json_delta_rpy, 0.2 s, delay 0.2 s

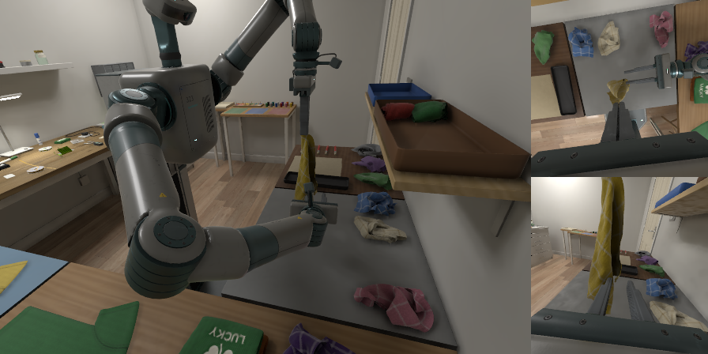R 532 -36 919, -3 97 -26, 100 3 0, 34. L 480 10 1132, 0 0 -100, 0 -100 0, 2. Camera 591 -769 1377, -27 85 -46, 96 28 -5

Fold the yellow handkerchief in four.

{"right": {"position": {"x": -0.6, "y": 10.9, "z": -3.2}}}
